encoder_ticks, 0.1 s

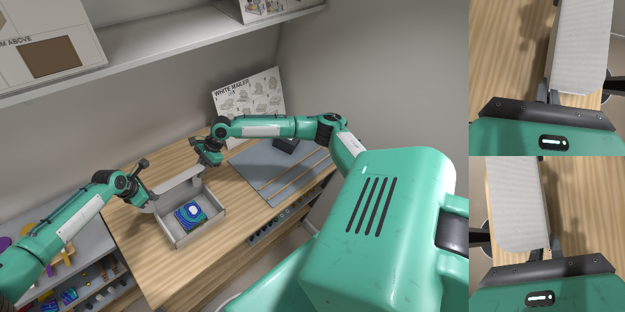R joints 72 35 -84 89 96 -63 -45, 622 -68 988, -4 49 -87, 100 6 -1, 15. L joints 83 41 -100 93 104 -52 -42, 617 116 988, 1 -50 -87, -100 -5 2, 3. Torso joints 749. Base. Camera 112 206 1799, 48 -42 -77, -58 -81 8
2869,2441,1090,3063,3140,1328,1539,15,2989,2512,910,3110,3237,1454,1567,3,749,0,0,2048

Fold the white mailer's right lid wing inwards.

2868,2437,1091,3060,3139,1331,1539,15,2989,2511,911,3110,3240,1454,1565,0,749,0,0,2048
